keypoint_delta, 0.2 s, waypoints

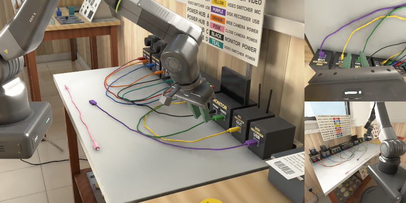R 140 448 934, 33 89 31, -69 0 72, 25. Camera 534, 0 40 92, 100 0 0

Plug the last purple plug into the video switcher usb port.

R464501529490500519481499508
